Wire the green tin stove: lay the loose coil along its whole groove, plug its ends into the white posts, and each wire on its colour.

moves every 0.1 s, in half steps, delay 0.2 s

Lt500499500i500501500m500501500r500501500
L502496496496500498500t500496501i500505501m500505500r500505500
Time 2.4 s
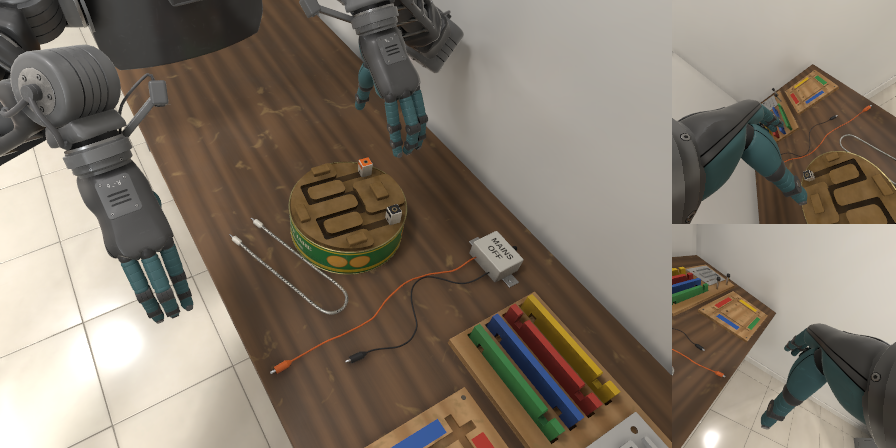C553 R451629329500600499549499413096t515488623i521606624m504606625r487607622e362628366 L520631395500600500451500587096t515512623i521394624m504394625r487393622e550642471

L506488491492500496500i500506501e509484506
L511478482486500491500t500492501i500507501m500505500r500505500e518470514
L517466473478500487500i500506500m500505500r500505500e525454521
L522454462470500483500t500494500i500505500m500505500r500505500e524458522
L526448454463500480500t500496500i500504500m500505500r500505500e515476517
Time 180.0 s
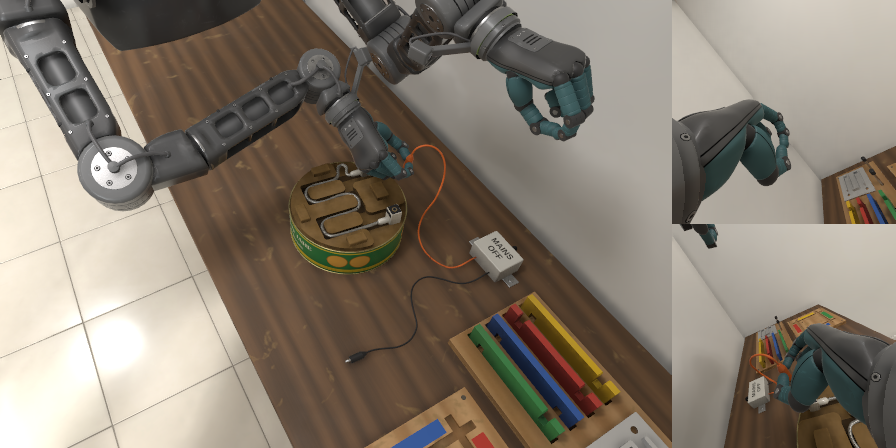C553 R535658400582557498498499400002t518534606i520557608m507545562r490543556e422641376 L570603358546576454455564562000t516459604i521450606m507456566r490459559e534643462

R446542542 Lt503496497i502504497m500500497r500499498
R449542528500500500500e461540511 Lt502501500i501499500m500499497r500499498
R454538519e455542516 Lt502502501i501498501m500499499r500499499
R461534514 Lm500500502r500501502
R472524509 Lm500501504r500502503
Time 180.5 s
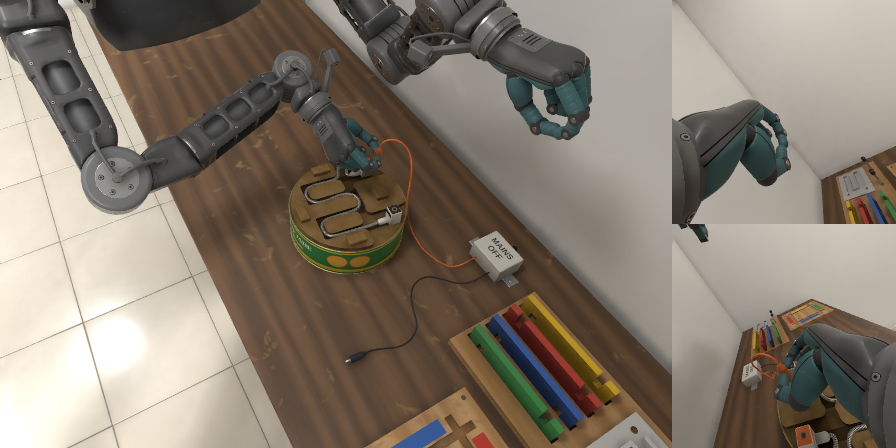C553 R523668412583556498498500400002t518534606i519557608m507545562r490543556e417650380 L570603358546576454455565562000t516460604i521449606m507455562r490457555e534643462

R484514505e482516506 Lt501493496i501507496m500501505r500502504
R491508502e486514508 Lt503485490i503513490m500500503
Lt503483487i502515487m500499500r500499500
Lt502487491i500510492m500500497r500499497
Lt503492495i503507495m500500497
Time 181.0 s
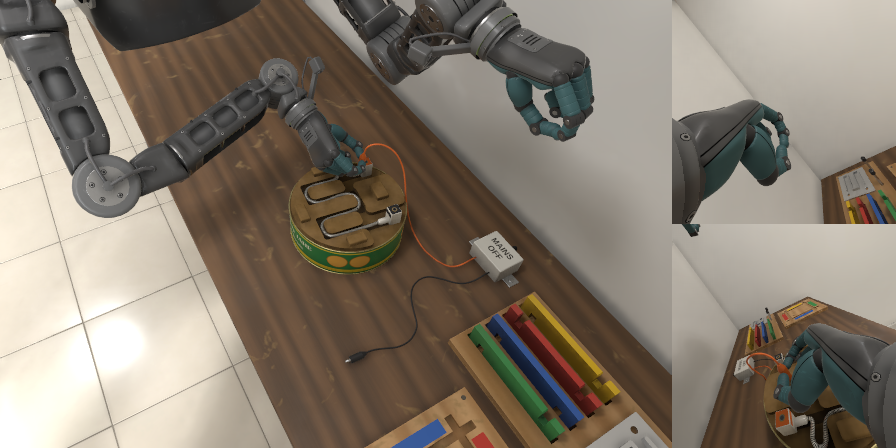C553 R517672414583556498498500400002t518534606i519557608m507545562r490543556e410656383 L570603358546576454455564562000t516459604i521450606m507456567r490459559e534643462

Lt502497498i502503498m500500497r500499498
Lt502502500i502499500m500500497r500499498
Lt501503501i501497501m500499498r500499499
R501502504 Lt501503501m500500502r500501501
R502504513499500496500 Lt501498499i500502499m500500505r500501504
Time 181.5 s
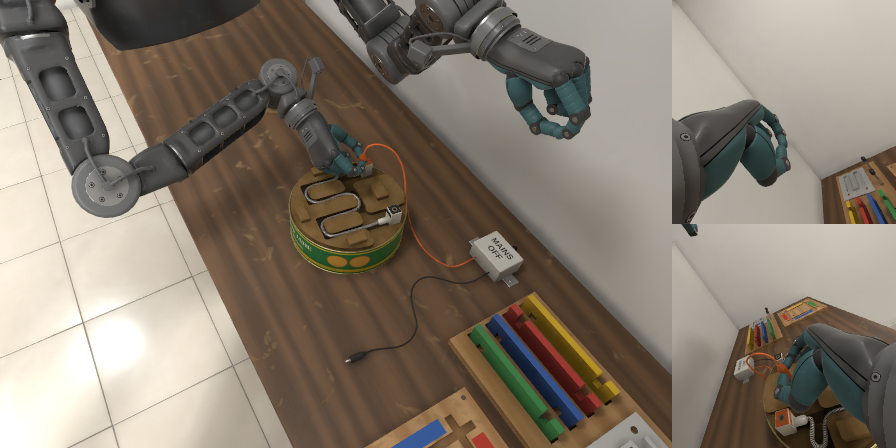C553 R517672414583556498498500400002t518534606i519557608m507545562r490543556e410656383 L570603358546576454455564562000t516460604i521449606m507456562r490457555e534643462

R506508528500500490500 Lt502489494i502511494r500501504
R510510540499500486500e498530538 Lt503481488i503517488m500500501r500500502
R510512544499500486500e491540552 Lt500501503i500497503m499501509r500502508
R510516540501500487500e486542555
R507516530500500490500e488530541 Li500496502
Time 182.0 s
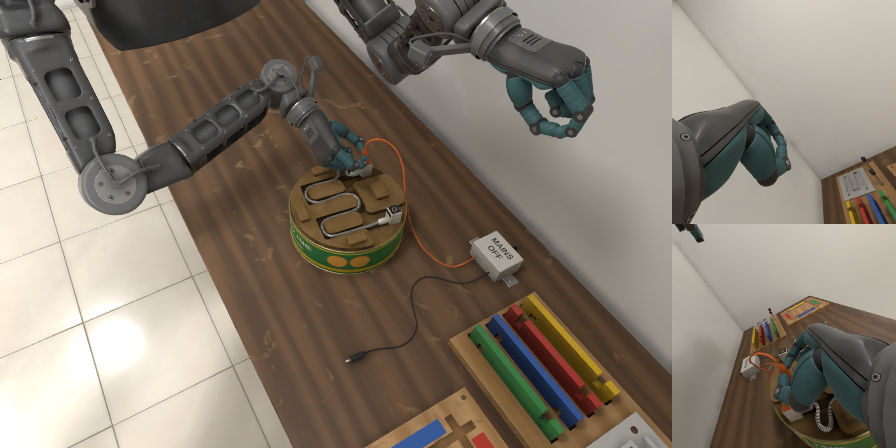C553 R519674420587550498498499400002t518534606i519557608m507545562r490543556e411659387 L570603358546576454455565562000t517459604i519449606m507456566r490458559e534643462

R503514515 Lt500503499i500499499m500499500r500499500
R502506506500500497500 Lt502494494i502508494m500500497r500500497
Lt503486489i504515489r500500497
Lt503482488i502517487m500500497r500500497
Lt502487492i500510493m500500497r500500497
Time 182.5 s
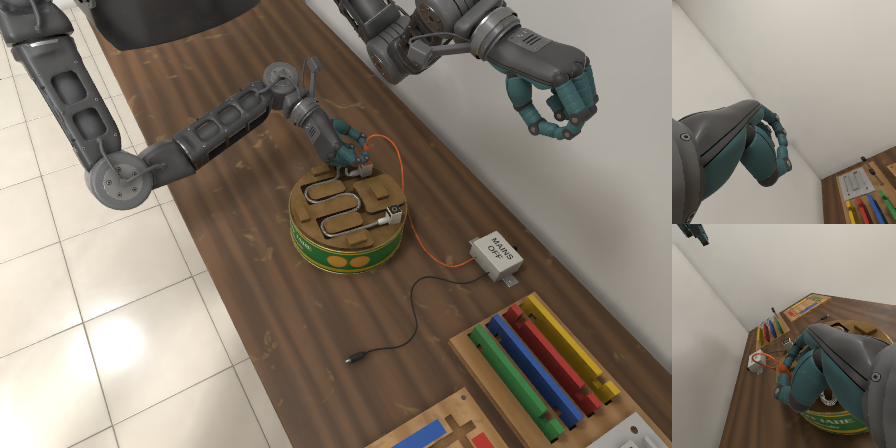C553 R521677425589545498498500400002t518534606i519557608m507545562r490543556e409665396 L570603358546576454455564562000t517459603i523449605m506456572r490459564e534643462

Lt503492496i502507496m500500497r500500497
Lt502497498i502503498m500500497r500500497
Lt502502501i501499501m500500497r500499497
R499502498 Lt501503501i500497501m500500497r500499497
R500506497 Li499497501m500500497
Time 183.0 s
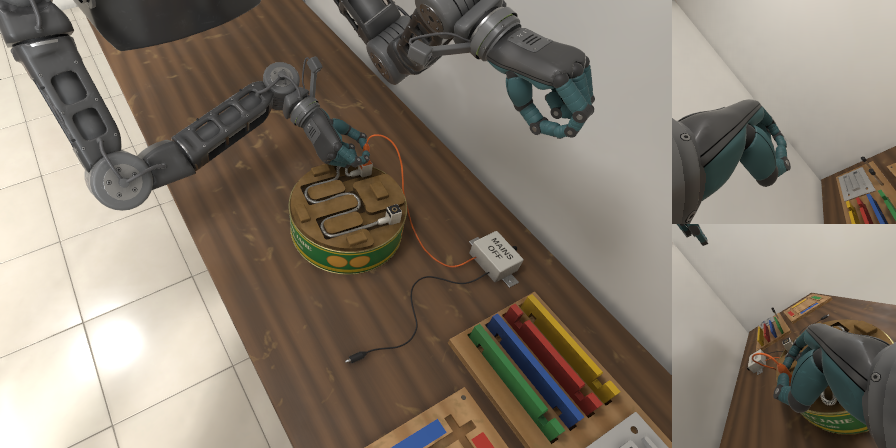C553 R521677425590545498498500400002t518534606i519557608m507545562r490543556e409665396 L570603358546576454455565562000t517460604i521449606m506456567r490459559e534643462

R499508498 Lt500498499i500502499m500499500r500500501
R500510500499500506500 Lt502489494i502510494m500500501
R498508501499500513500 Lt503482489i503517488m500500501r500499501
R498504501499500523500 Lt503485491i504514490m500499498r500499498
R500502503501498529500 Lt502490494i503510494m500500497
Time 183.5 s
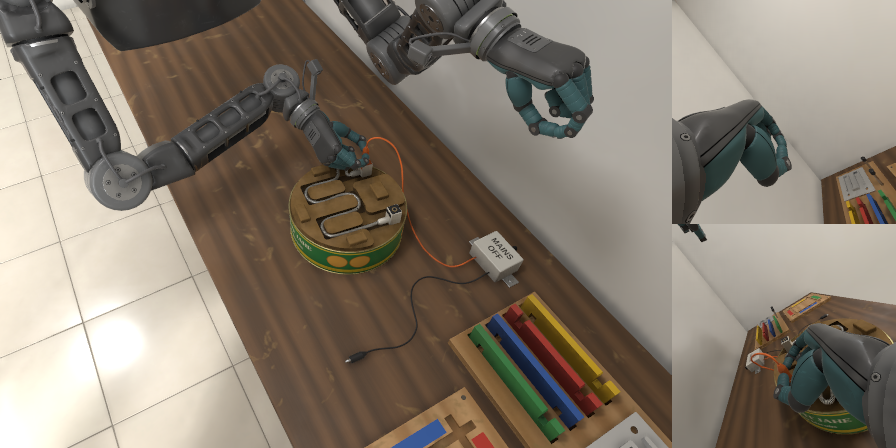C553 R520679425588547498498499400002t518534606i519557608m507545562r490543556e409665396 L570603358546576454455564562000t517459604i519449606m506456566r490459559e534643462

R498502504501500529500 Lt501494496i502505496m500500497r500499498
R498504504501500522500t501511495i502489493 Lt501499499i501501499m500499497r500499498
R497504502499500513500t500513493i502487491m500500501 Lt500503501i500497501m500499498r500499498
Rt501515492i502485490 Lm500500501r500500501
Rt501517490i500484488 Lm500501504r500501503
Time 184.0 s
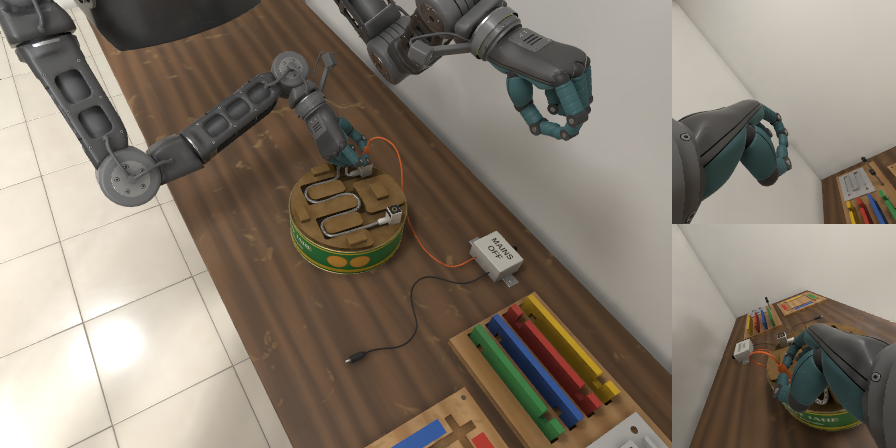C553 R520680426577564498498500400002t519534606i522557608m507545562r490543556e413665398 L570603358546576454455565562000t517460604i521448606m506455561r490457555e534643462

Rt502519489i503481487 Lt501493496i501507496m500501505r500502504
Rt502522486i505480485 Lt503485491i503514490r500501502
Lt503482489i502516488m501500500r500500499
Lt502488493i501511493m500500497r500499497
R498506504 Lt502493496i502507496
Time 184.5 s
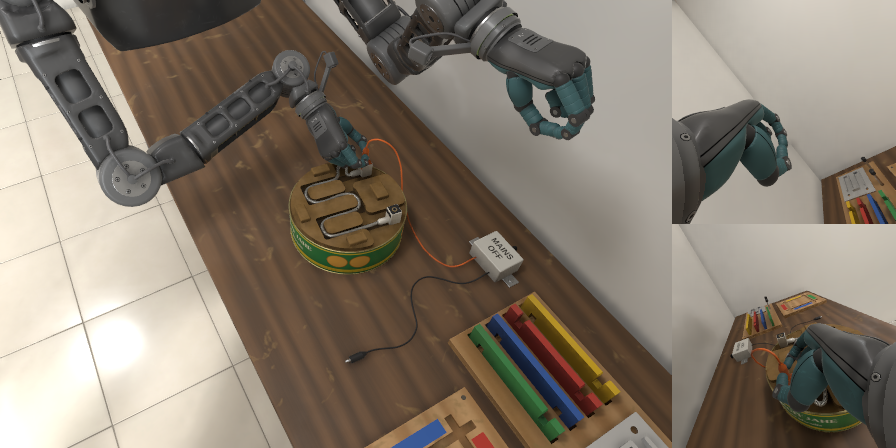C553 R520679425576565498498499400003t519534607i519557607m507545563r490543556e413665398 L570603358546576454455565562000t517459603i521449605m506456566r490458559e534643462

R496508505 Lt502497498i502503498m500500497r500499498
R498512507 Lt501502501i501498501m500499497r500499498
R498514507 Lt501503501i501497501m500499499r500499500
R496516508e500500497 Li499498501m500500502r500501502
R493516510 Lt501498499i500502499m500501505r500502504
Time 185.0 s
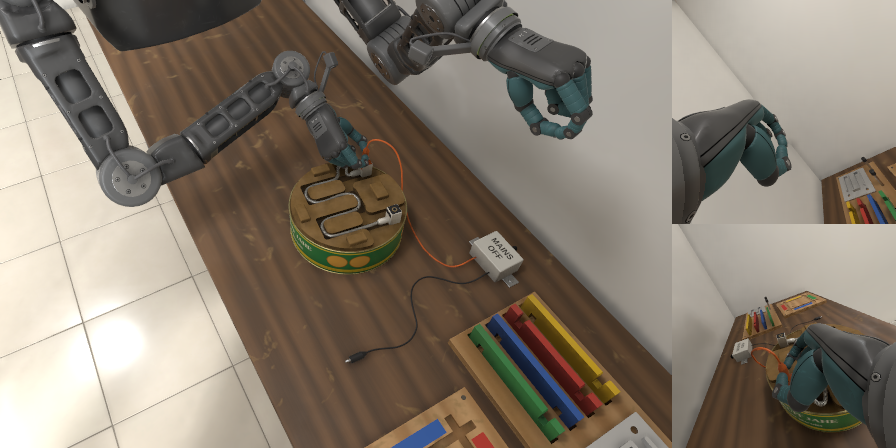C553 R520679425577564498498499400002t520534607i519557607m507545563r490543556e413665398 L570603358546576454455565562000t517461604i521447607m506455561r490456555e534643462

Lt502489494i502511493
R495510506 Lt503482488i503517487m500500502
R496508505 Lt502485490i503514490m500499498r500499498
R498506504 Lt502490494i503510494m500500497
R501504504t496520487i505479485 Lt501494497i502505497m500500497
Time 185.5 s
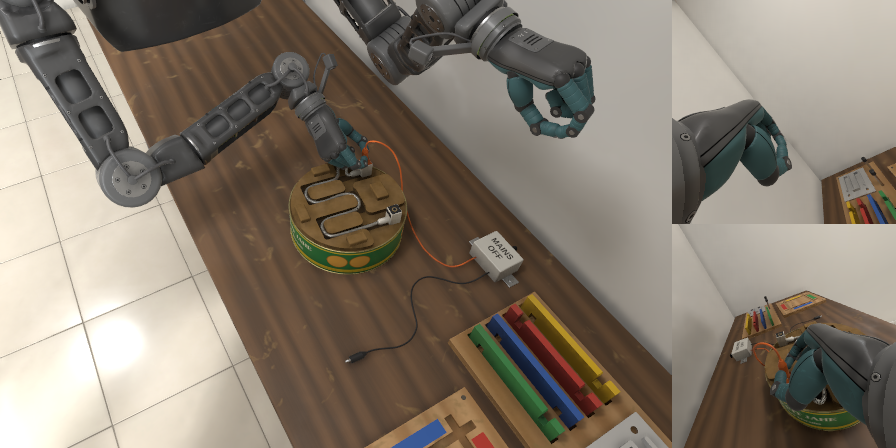C553 R519680425576564498498499400001t523535606i518557607m507545563r490543556e413665397 L570603358546576454455565562000t517459603i519449606m506456566r490458558e534643462

Lt500499499i501501499m500500497r500499498
Lt500503501i500497501r500499498
R500504503 Lm500499501r500500501
Lm500500503r500501503
Ri505478483 Lt501493496i501507496m500501505r500502504
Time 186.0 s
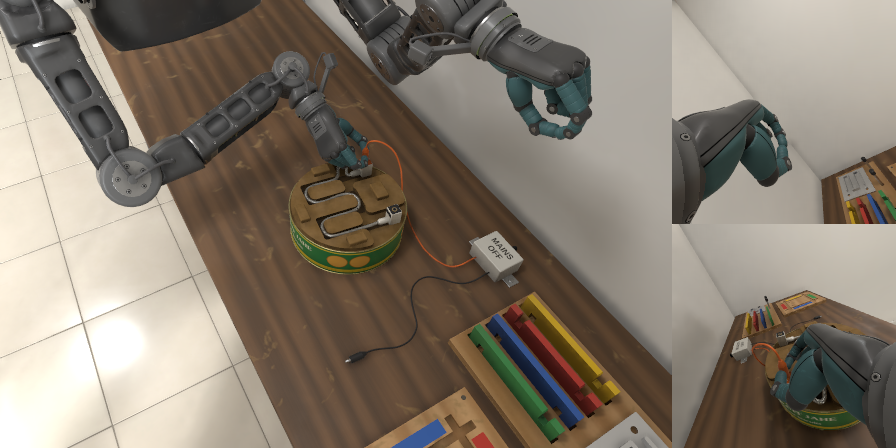C553 R520680425576565498498499400001t522535606i518557608m507545563r490543556e413664397 L570603358546576454455565562000t517461604i521447607m507455561r490456555e534643462

Lt502485491i503514490m500501503r500501502
R500502503 Lt503482488i503517487m500500501r500500499
R500498503 Lt502487492i501511492m500500497r500499497
R500496500494500499500 Lt502492495i502508495
R503496498486500498500 Lt501497498i501503498m500500497r500499498
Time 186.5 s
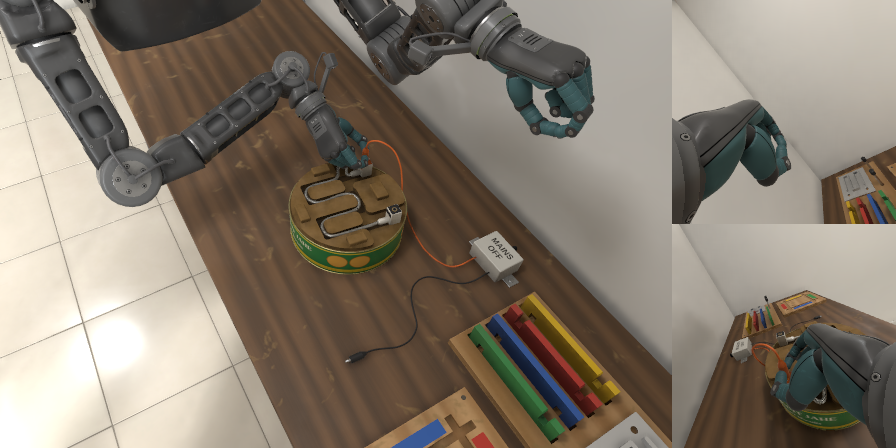C553 R520680426576565498498499400001t522535606i519557608m507546563r490543556e413664397 L570603358546576454455565562000t517459603i520449606m507456566r490458558e534643462

R504498495485500496500t496516489i504481486m500500499r500500499 Lt501502501i501499501m500499497r500499498
R503498498490500497500t496511493i503485489m500500498 Lt501503501i501497501m500499499r500499499
Rt497506497i502488492 Li500498501m500500502r500501502
Rt500506498 Lt500498499i500502499m500501505r500502504
Rt502506499i500489493m500500501 Lt502489494i502510493r500502504
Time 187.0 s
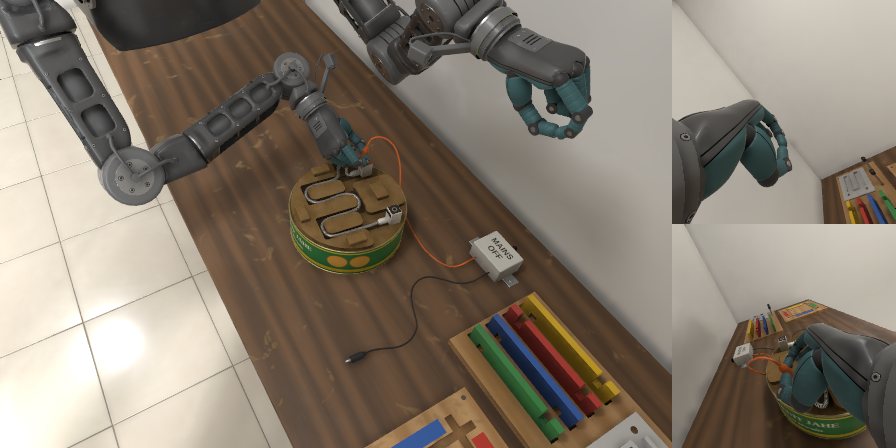C553 R520679425577563493498491400000t514536604i519557608m507546562r490543555e414664397 L570603358546576454455565562000t517461604i520447607m507455562r490456554e534643462

Rt503506498i496492494 Lt503482489i504516488m500500502r500500502
Lt503485490i504514490m500499498r500499498
Rt504507497i502489493r500500501 Lt502490494i503510494m500500497
Lt501495497i502506497m500500497
Lt500499499i501501499m500500497r500499498
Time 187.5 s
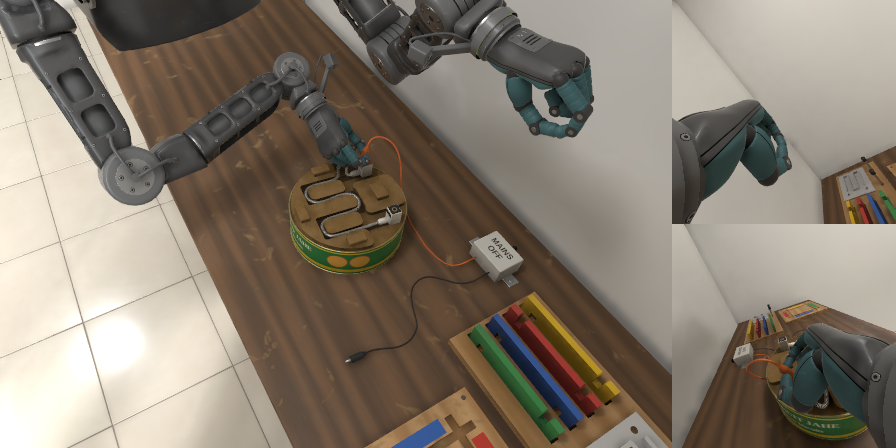C553 R520679425577563493498491400001t514535605i519557608m507546562r490543555e414664397 L570603358546576454455565562000t518459604i519449606m507456564r490457557e534643462

Lt500503501i500497501r500499498
Lm500499501r500500501
Rt503507497i497492494 Lm500500504r500501503
Rt503505498i496493495 Lt500495497i500506497m500501505r500502504
Rt503504499i497494496 Lt502486492i502513491m500501503
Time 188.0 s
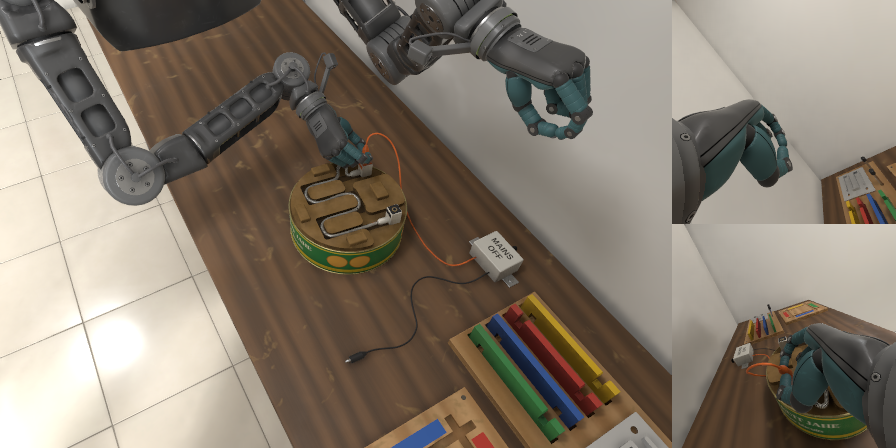C553 R520679425577563493498491400001t515535606i523556607m507546562r490543556e414664397 L570603358546576454455564562000t518462605i520446607m507455563r490457556e534643462

Rt503503499 Lt503482488i503517487m499500500r500500501
Rt501503499i501494496 Lt503486492i503512491m500500497r500499497
Lt502491495i503508495r500499497
Rt500503499 Lt501496498i501504498m500500497
Ri501495497 Lt501501500i501500500m500499497r500499498
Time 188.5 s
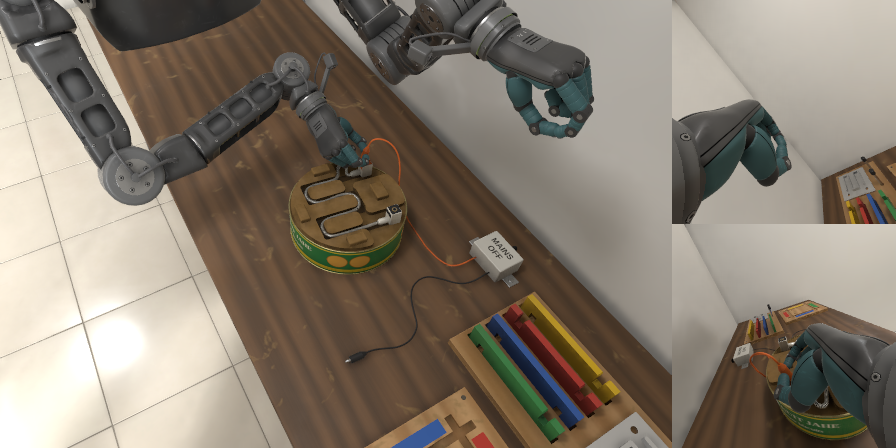C553 R520679425577563493498491400003t517534606i518557608m507546562r490543556e414664397 L570603358546576454455564562000t517459603i519449606m506456564r490458557e534643462

Lt500503501i500498501m500499498
Li500498501m500499502r500500501
R500498500t500505498i501494496 Lt501500500i501500500m500500505r500501504
R500496500 Lt502491495i502509494m500501505
R502494499502500493500t501505498 Lt503483490i503515489m500501502
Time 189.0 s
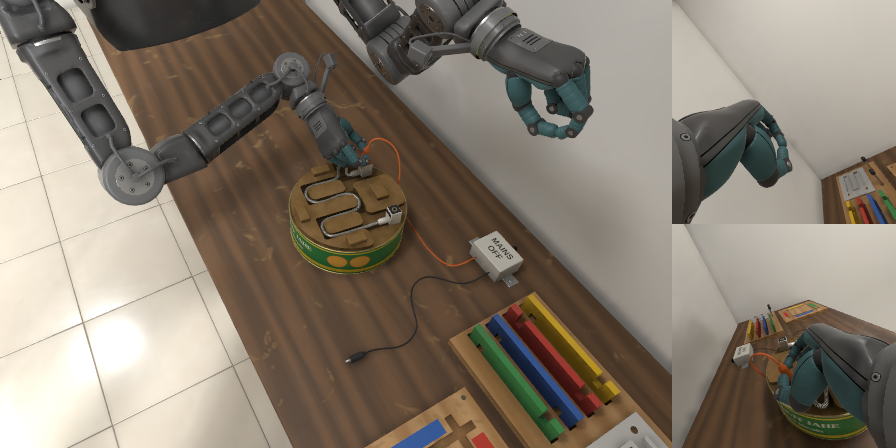C553 R520679425577563493498491400003t517534607i519557607m507546562r490543556e414664397 L570603358546576454455565562000t517462604i520447607m506455563r490457556e534643462

R502496499505500484500 Lt502483489i503515489m500500498r500500499
R500500500508498477500e481502491 Lt502488493i503510493r500499498
R501502502510498473500 Lt501493496i502506496m500500497r500499498
R503500500509498476500 Lt500498499i501502499m500500497r500499498
R501502502507500480500 Lt500503501i501498501r500499498
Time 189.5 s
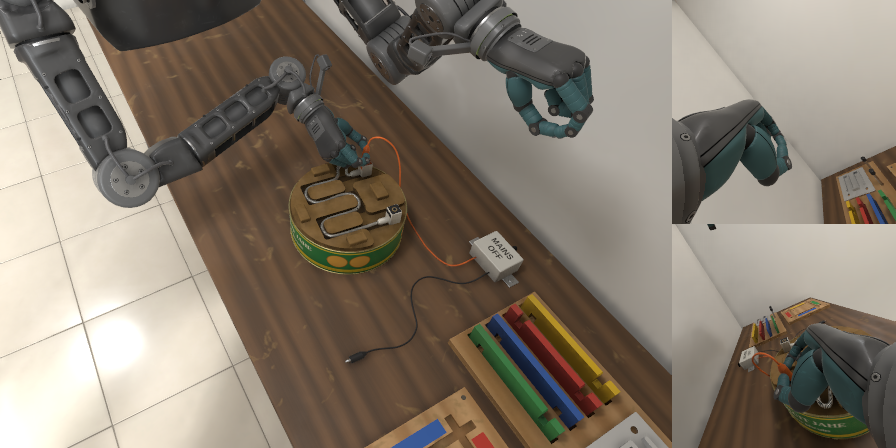C553 R521678425584554495498495400003t517534607i519557607m507546562r490543556e412664396 L570603358546576454455564562000t518459604i519449606m506456564r490457557e534643462

R501500502503500488500 Lm500499500r500500499
Lt500503501i500498501m500500503r500501502
Lt501495497i501505497m500500505r500502504
Lt502486492i502512491
Lt503481488i503517487m500500501r500500501
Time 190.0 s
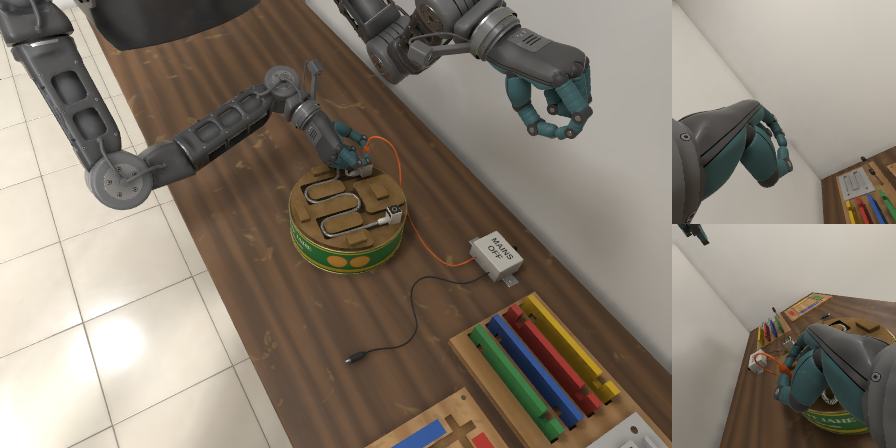C553 R521678425590543498498499400003t517534607i519557607m507546562r490543556e409665396 L570603358546576454455564562000t518462605i520447607m507455563r490457556e534643462

Lt502486492i502513492m500500497r500499497
Lt502491495i502509495r500499497
R499502498 Lt501496497i501504497m500500497
R499504498 Lt501500500i501500500m500499497r500499498
R500506500 Lt500503501i500497501m500499498
